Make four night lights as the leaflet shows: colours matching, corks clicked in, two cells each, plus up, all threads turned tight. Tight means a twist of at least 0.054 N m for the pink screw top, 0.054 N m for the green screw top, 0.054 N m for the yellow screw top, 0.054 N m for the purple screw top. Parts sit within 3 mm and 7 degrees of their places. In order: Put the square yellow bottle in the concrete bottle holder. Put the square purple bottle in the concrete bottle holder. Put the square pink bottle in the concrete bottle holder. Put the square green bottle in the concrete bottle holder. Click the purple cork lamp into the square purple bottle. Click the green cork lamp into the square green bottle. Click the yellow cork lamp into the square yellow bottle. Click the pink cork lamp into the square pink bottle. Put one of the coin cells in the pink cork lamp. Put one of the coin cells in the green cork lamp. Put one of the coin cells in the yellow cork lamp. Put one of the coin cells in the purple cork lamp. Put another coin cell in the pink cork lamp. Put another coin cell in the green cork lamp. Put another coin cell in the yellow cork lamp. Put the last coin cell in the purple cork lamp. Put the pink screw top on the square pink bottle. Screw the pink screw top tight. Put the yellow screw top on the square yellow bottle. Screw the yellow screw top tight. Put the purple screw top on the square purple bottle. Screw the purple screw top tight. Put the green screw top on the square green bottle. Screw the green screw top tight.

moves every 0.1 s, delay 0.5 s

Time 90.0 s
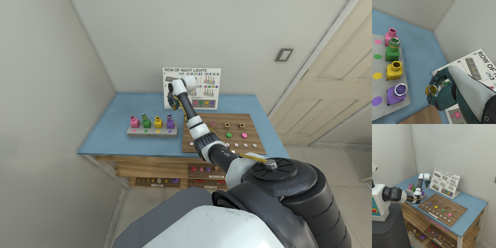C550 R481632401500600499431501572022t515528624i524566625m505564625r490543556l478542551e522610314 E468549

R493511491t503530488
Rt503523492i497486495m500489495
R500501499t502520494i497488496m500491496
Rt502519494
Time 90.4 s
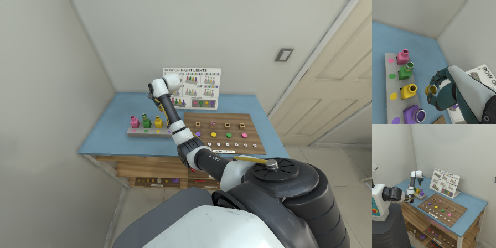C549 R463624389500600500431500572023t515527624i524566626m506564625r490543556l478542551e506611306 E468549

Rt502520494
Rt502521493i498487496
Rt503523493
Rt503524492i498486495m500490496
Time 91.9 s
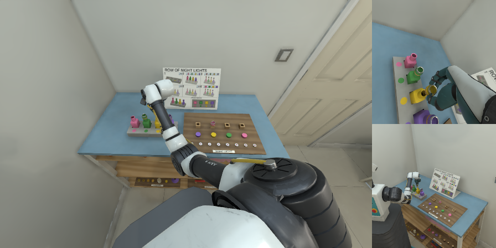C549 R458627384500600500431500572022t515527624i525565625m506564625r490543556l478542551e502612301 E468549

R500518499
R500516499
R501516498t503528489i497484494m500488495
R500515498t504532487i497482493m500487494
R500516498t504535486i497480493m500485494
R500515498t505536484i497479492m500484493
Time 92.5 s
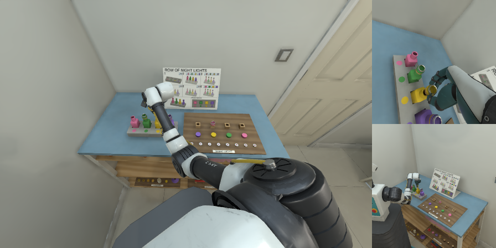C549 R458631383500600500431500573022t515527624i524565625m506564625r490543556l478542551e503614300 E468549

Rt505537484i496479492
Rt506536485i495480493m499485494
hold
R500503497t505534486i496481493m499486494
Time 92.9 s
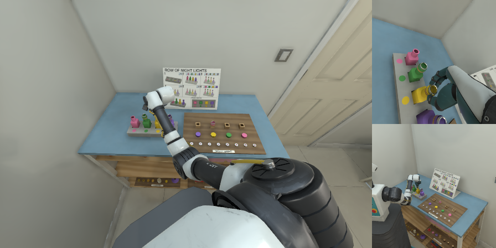C549 R457635384499600501431499573022t514527624i524565625m506564624r490543556l478542551e504615300 E468549

R500499498t505533487m499487495
R500498498
Rt505531488i498482494
hold
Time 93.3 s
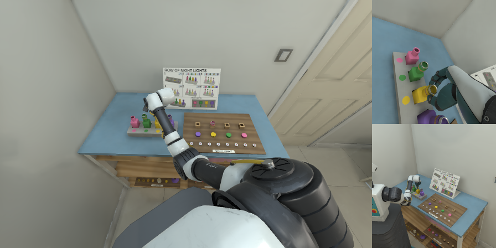C549 R457637385499600501431499573022t514527624i525565625m507564624r490543556l478542551e504615299 E468549

hold
R500494498t505530489m500488495
R500490499
R500490499
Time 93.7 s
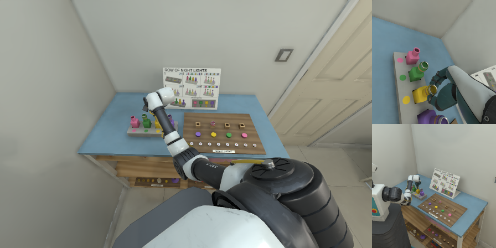C549 R458637384500600500431500573022t514527624i523565625m506564625r490543556l478542551e504615299 E468549

hold
Rt504529489i496483494
hold
Rt505528490m499489496
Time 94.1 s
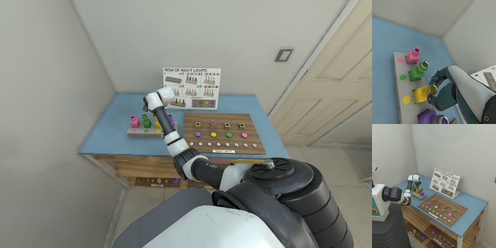C549 R458637383500600500431500573022t514527624i525565625m506564625r490543556l478542551e504615299 E468549

Rt504525492i498485495m500490497
Rt504520494i498487496m500493498
Rt503521494
R500500499
R499503499t502520494i498488496m500494497
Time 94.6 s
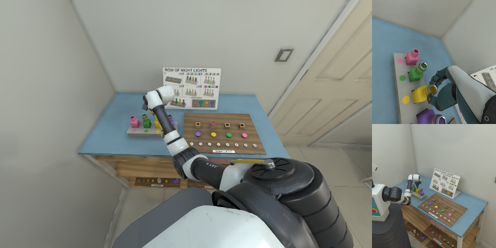C549 R458635383500600500431500573022t515527624i524565625m506564625r490543556l478542551e504615299 E468549

R500505498t501510498i499494499m500497499
R500503498t500499500i501500500m500501500
R500501498t500498500i500502500m500502500
Rt500496500i500504500m500504500
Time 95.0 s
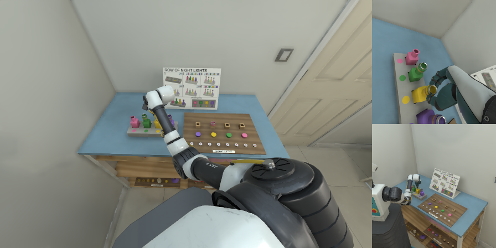C549 R458635383500600500431500573023t516526624i524565625m506563625r490543556l478542551e504615299 E468549

Rt500493500i499508500m500510500r500498502l500499502
Rt500495500i500508500r500499504
Ri500504500m500505500r500497505l501498506
Rt499500500r500499506l501499503
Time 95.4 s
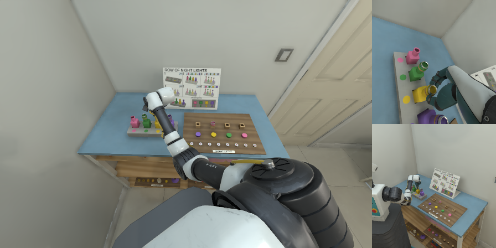C549 R458637383500600500431500573025t516525624i524566626m506564625r490543556l478542551e504615299 E468549

Ri500499500l501498504
R499496499r500501503l501499503
R499490499r500500502
R500480499m500501500r500500502l500500502
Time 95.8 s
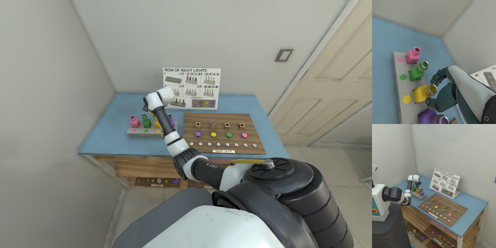C549 R458637383500600500431500573039t516519624i523574625m506573625r490541558l478541552e504615299 E468549

R504466499
R512457499r500500501
R531464500
R547481501
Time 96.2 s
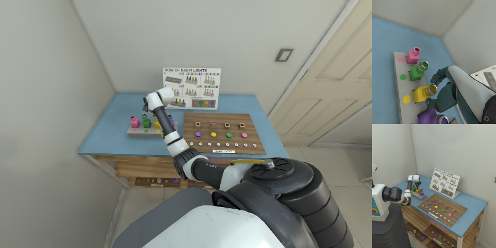C549 R458637383500600500431500573040t515519624i524574625m506574625r490540564l479539557e504615299 E468549

R558499501
R559508501
R558514500
R557515501
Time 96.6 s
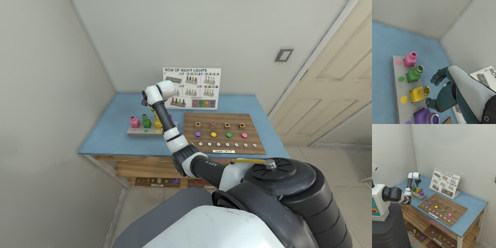C549 R460626384500600500431500573040t515519624i524574625m506575625r490540566l479539559e504613302 E468549

R557516501
R557516501
R558517500
R557516500
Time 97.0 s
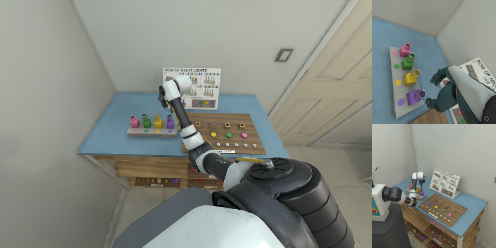C549 R477623385500600500431500573040t515519624i524574625m506575625r490540566l479539559e521617306 E468549

R558516501
R557516501
R557518501
R555520501
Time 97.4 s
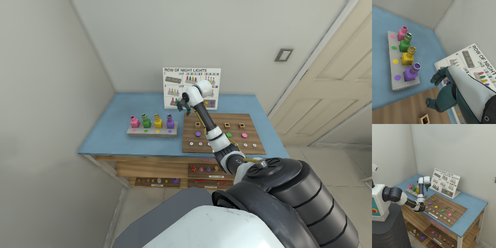C549 R502630386500600500431500573040t515519624i524574625m506575625r490540566l479539559e549619305 E468549

R550522501
R542524501
R526522501
R512518500
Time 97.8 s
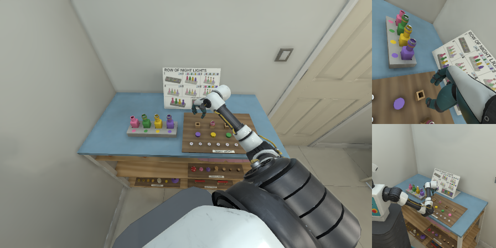C549 R524637386500600500431500573040t515519624i524574625m506575625r490540566l479539559e579608302 E468549

R502510499
hold
hold
hold
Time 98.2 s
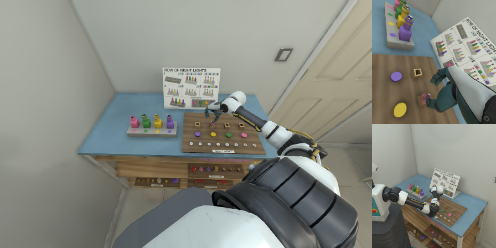C549 R544646387500600500431500573040t515519624i524574625m506575625r490540566l479539559e596593299 E468549

hold
hold
hold
R498499500
